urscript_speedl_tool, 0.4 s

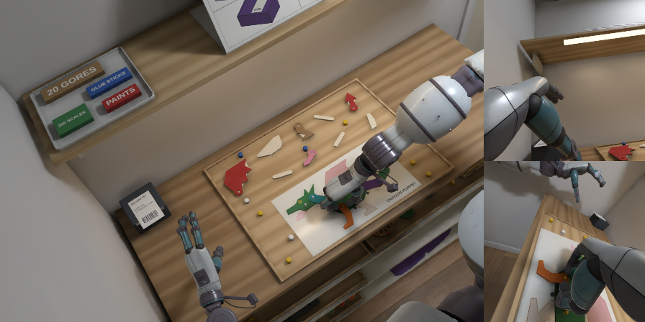R 91 1384 724, -1 100 0, -98 -1 -19, 11, tips 24 35 133, 26 78 136, 9 55 82. L -298 1231 583, -9 40 91, 42 85 -33, 119, tips 22 14 152, 30 -130 154, 6 -130 154. Base. Camera 1402, -13 83 55, 99 16 0

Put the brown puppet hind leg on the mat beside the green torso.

speedl(in_tool([0.000, 0.000, -0.005, 0.00, 0.00, 0.00]), a=5) # right
rq_move(220) # right
set_thumb([0.000, -0.005, 0.000]) # right
set_index([-0.003, 0.011, 0.000]) # right
set_middle([0.000, -0.001, 0.025]) # right
speedl(in_tool([0.000, 0.000, 0.000, 0.00, 0.00, 0.00]), a=5) # left
rq_move(0) # left
set_thumb([0.000, 0.000, 0.000]) # left
set_index([0.000, 0.000, 0.000]) # left
set_middle([0.000, 0.000, 0.000]) # left
set_base([0.000, 0.000, 0.000])
